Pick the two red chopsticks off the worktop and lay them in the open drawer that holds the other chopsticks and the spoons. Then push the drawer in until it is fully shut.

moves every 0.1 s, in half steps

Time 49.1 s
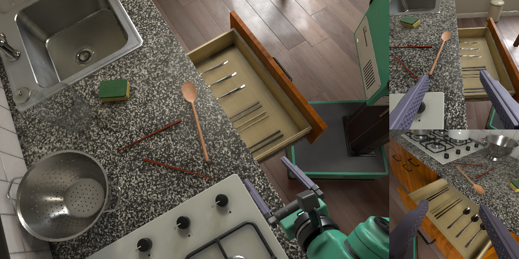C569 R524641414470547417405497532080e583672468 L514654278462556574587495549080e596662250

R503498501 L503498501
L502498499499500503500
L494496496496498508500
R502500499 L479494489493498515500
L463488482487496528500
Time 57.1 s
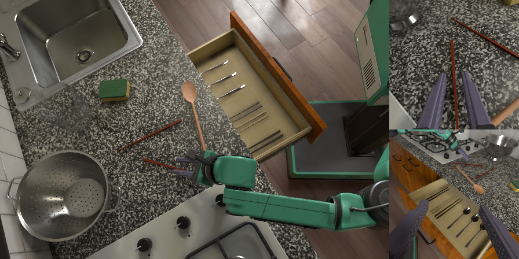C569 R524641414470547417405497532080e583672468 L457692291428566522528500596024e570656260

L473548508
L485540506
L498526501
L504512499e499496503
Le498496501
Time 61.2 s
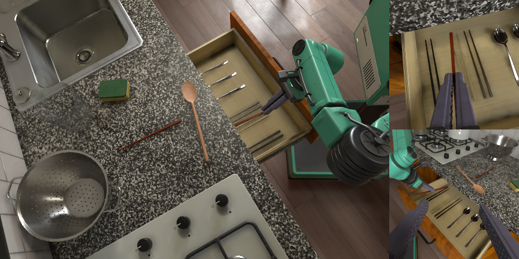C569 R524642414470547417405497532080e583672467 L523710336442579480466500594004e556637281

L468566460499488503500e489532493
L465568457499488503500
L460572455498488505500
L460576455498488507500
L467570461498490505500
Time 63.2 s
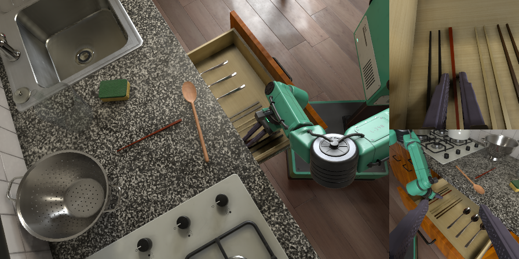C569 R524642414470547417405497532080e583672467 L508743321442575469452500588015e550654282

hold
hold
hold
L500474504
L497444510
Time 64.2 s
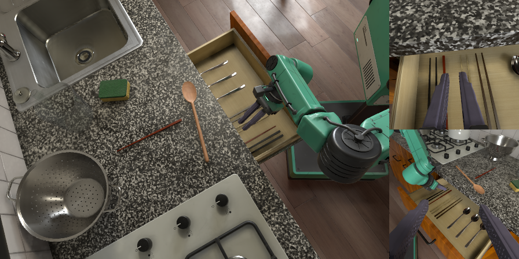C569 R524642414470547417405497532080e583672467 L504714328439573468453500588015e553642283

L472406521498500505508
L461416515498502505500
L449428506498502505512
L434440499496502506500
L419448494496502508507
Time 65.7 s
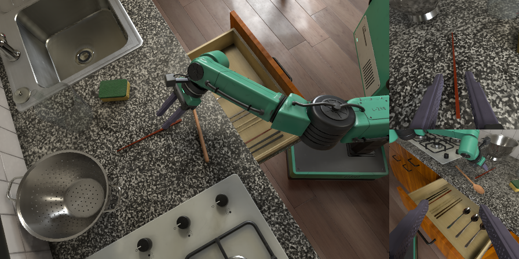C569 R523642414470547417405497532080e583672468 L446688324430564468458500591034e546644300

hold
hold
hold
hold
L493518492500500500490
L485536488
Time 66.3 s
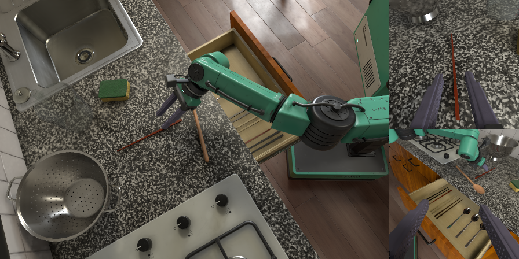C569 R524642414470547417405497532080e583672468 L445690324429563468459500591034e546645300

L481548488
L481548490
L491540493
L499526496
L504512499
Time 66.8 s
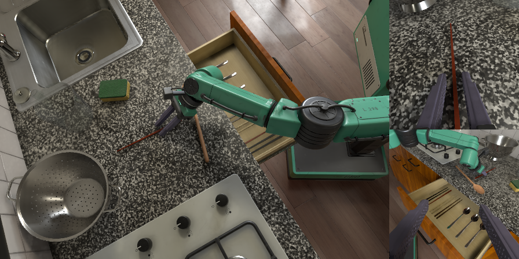C569 R523642414470547417405497532080e583672468 L441701322429563468459500591024e544651303

hold
hold
L504500499500500500476
hold
hold
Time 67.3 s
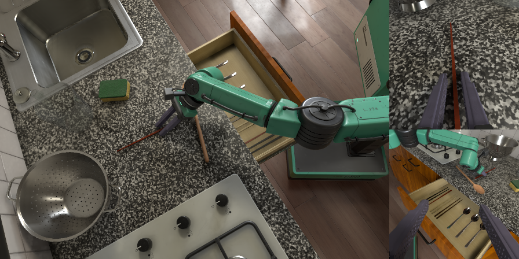C569 R524642414470547417405497532080e583672468 L441701322429562468459500591006e544651303

hold
hold
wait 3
L518480502
L538460510
L563446515502498499500
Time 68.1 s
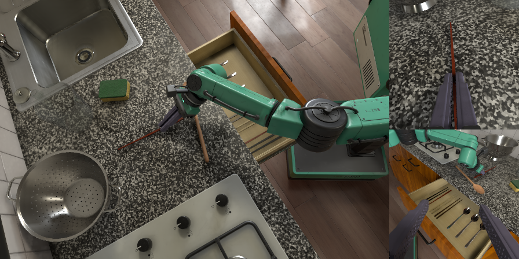C569 R523642414471547417405497532080e583672468 L444698323429562468459500591005e545648300

L587446521
L599452525501496497500
L604462528e526456478
L607472529500496496500
L608480528502496493500
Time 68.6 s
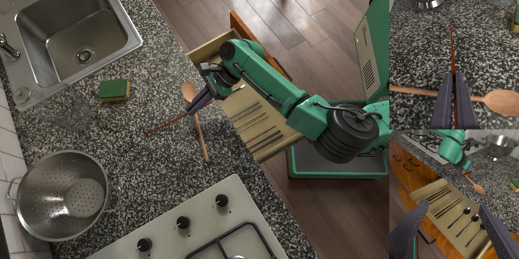C569 R524642414471547417405497532080e583672467 L466687329429563468458499591005e552636291

L609484530504498492500
L609488530502498493500
L609494530502496493500
L611498529504496492500
L611502529504498492500e508480510
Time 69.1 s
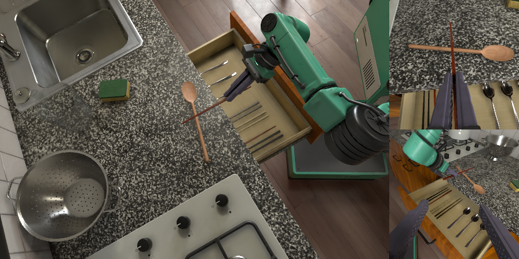C569 R524642414471547417405497532080e583672467 L495685338434567468456500590005e555631289

L611508529505498490500e504480518
L611516529505496490500
L608522528505496490500
L594524523505498490500
L573522518505498490500
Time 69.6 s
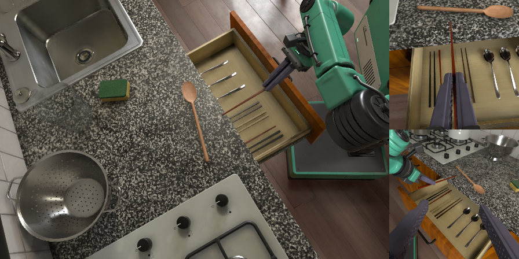C569 R524642414470547417405497532080e583672467 L525689346440574470455499589005e555628294

L541514508
L518506502
hold
hold
L508526497501500497500
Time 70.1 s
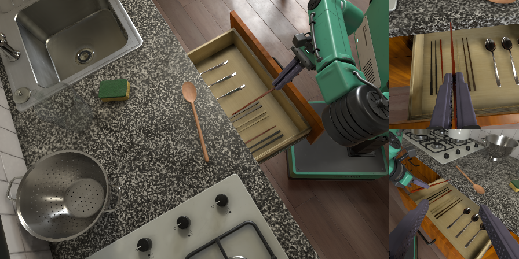C569 R524642414470547417405497532080e583672467 L530691347442576470454500589005e554628296

L511556494502500495500
L503574486504500492500
L492578479504500494500
L479576472503500497500e491530480
L468570465503498497500
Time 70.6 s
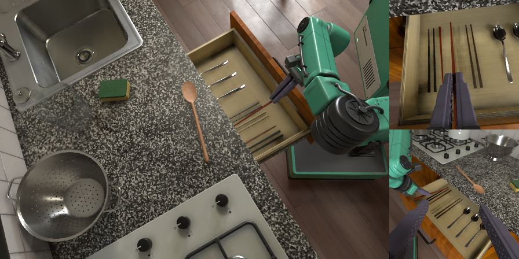C569 R524642414470547417405497532080e583672467 L529709343446579472454500589005e551636294

L455568459
L447570454
L442568451
L444562452
L460552466
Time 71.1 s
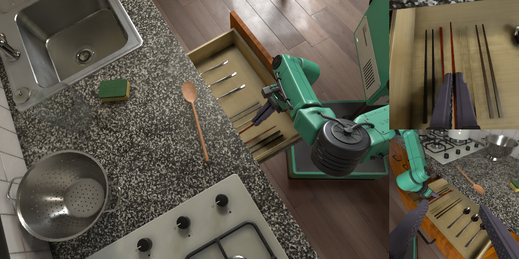C569 R524642414470547417405497532080e583672467 L516726333447580472453500588005e550645286

L478542480
L491536493
L499534498e490514514
L503532501
L502528499
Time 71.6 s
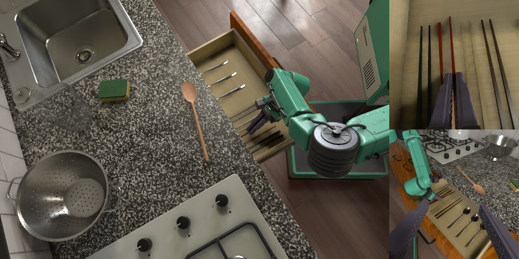C569 R524642414470547417405497532080e583672467 L511738330447580472453500588005e548650287

L502526499
L502522499500500500510
L502514499
hold
hold
hold
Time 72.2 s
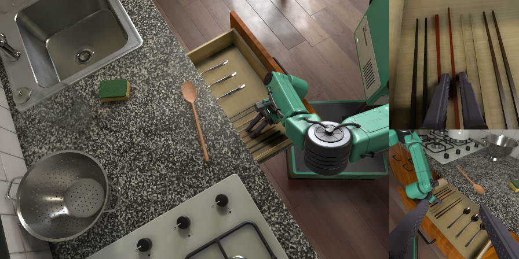C569 R524642414470547417405497532080e583672467 L511743330447580471453500588015e547653289

hold
L510476505502498499500
L520454514501498497500
L534440528502500495500
L546436538502500495500
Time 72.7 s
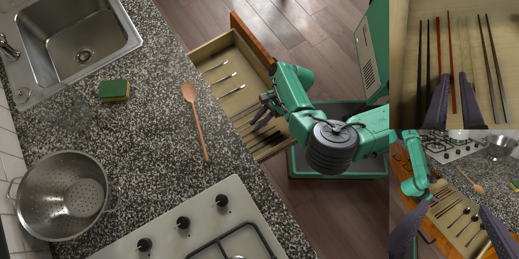C569 R524642414470547417405497532080e583672467 L515735333449581472452500588015e548649288

L552434543502500495500e501466521
L552434543502498493500
L553432546502498493500
L558430549504498492485
L564432551504500492500
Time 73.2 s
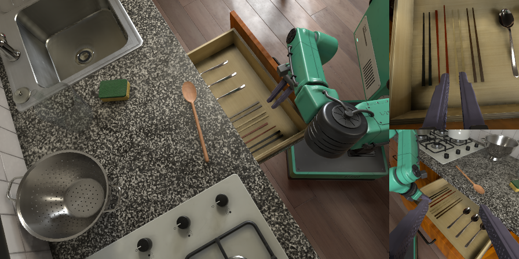C569 R524642414471547417405497532080e583672467 L531716347454585474452501587001e548641295

L564436553504500492500
L567452554503498490500
L566470552503498490500
L565500549502498493500
L561526539502500495500
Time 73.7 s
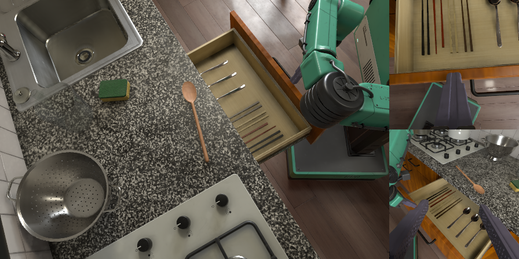C569 R524642414470547417405497532080e583672467 L548708361460588475451503587000e548637309

L544554520
L525570499501500502500
L515570482500502506500e493520522
L512558474501504508500e497512516
L508532482502502506500
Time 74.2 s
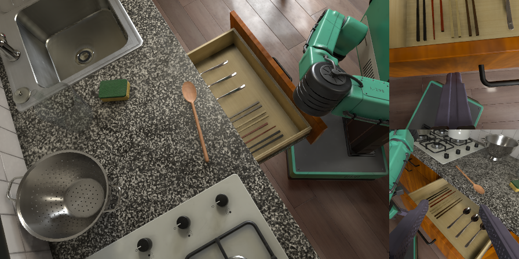C569 R524642414470547417405497532080e583672467 L554725359457587476452501588000e546642318

L506510493
L501500497500500500500
hold
L499498496
L488498492
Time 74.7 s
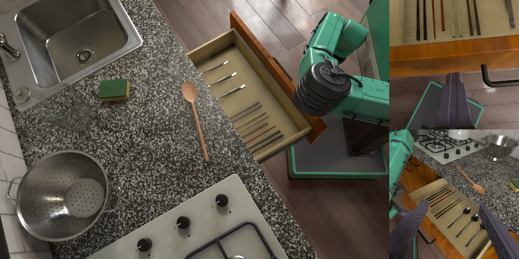C569 R524642414470547417405497532080e583672467 L554725358456587476452500588000e546642318

L475500484499500503500
L461500476498500505500
L454498472496500508500
L437498463495500510500
L425500457493500511500
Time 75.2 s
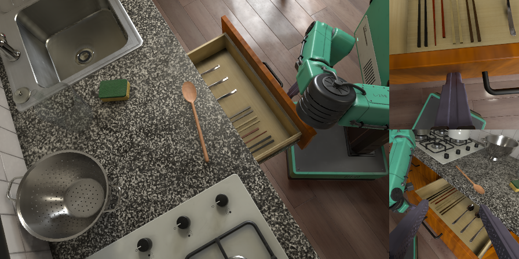C569 R524642414470547417405497532080e583672467 L541725351451583474453500588000e546641310

L414500451494500513500
L410500448493500515500
L409498448493500515500
L409498448492500514500
L409498448492500514500e508496476
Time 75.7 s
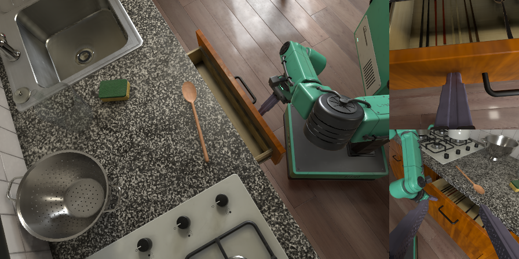C569 R524642414470547417405497532080e583672467 L519726340443576469453500588000e548640299

L411500450493500515500
L419500453493500515500
L427498457493500511500
L442498464496500506500
L455498472500500504500
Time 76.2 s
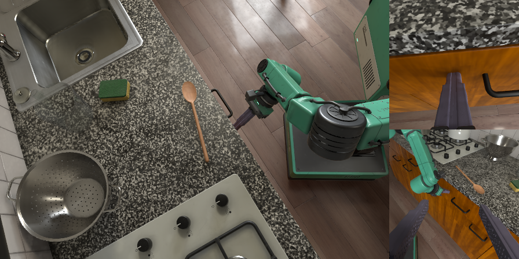C569 R523642414470547417405497532080e583672467 L497726327435567464452500588000e549640294

L467500480
L473498484
L485498488
hold
L496498495
hold
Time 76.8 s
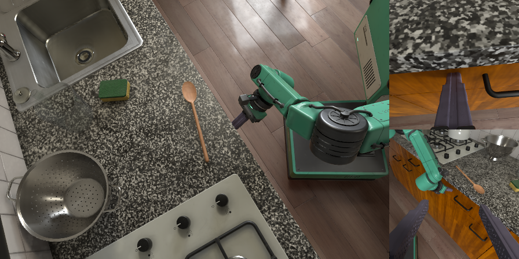C569 R524642414470547417405497532080e583672467 L493726325435567465453500588000e549641292

L499498496
L515494505
L533488515498500501540
L555484529500500500500
L566480533
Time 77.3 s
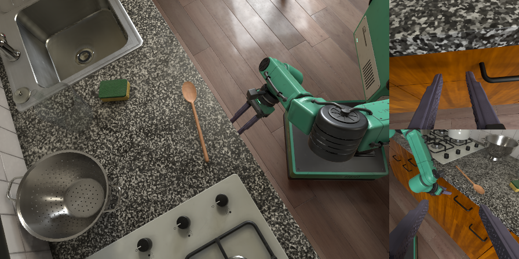C569 R523642414471547417405497532080e583672467 L500723329435567465453500588040e549640293

L560482531
L547488523
L526494512
hold
hold
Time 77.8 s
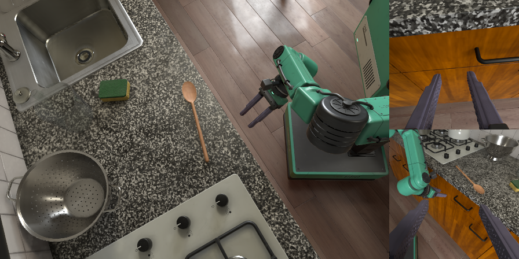C569 R524642414470547417405497532080e583672467 L508721334435567465453500588040e549638297

L501498497
hold
hold
hold
hold
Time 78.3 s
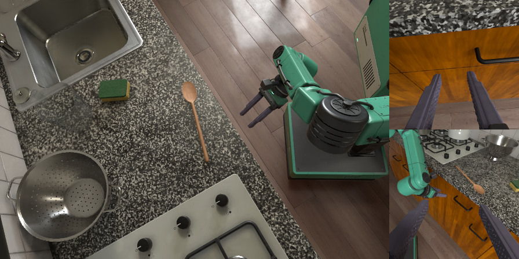C569 R524642414470547417405497532080e583672467 L508721334435567465453500588040e549638297

hold
hold
hold
hold
hold
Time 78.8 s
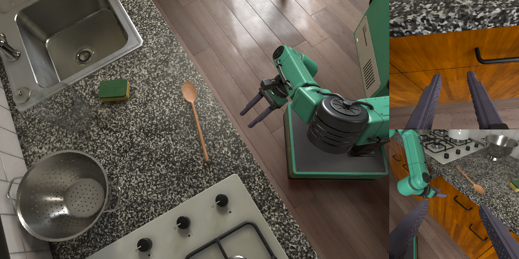C569 R524642414470547417405497532080e583672467 L508721334435567465452500588040e549638297

done
